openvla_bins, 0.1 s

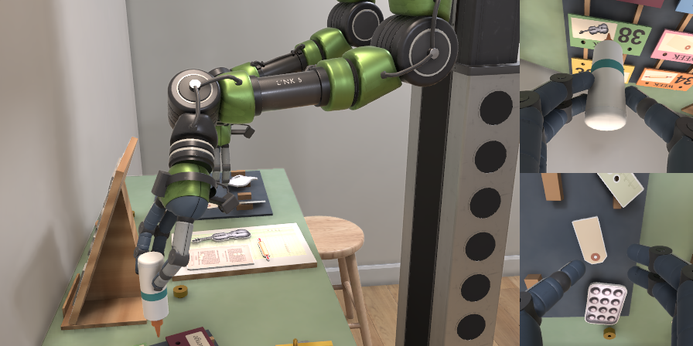R -99 13 1356, -2 95 30, 20 30 -93, 37, tips 0 -28 145, 12 26 147, -12 27 146. L -140 131 753, -36 93 11, 47 28 -84, 25, tips 0 23 145, 12 -19 146, -12 -20 146. Base. Camera 540, -2 -94 -33

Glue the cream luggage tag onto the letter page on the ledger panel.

128 132 130 128 127 127 77 128 128 128 128 128 128 128 128 128 128 128 128 128 128 128 20 128 128 128 128 128 128 128 128 128 128 128 128
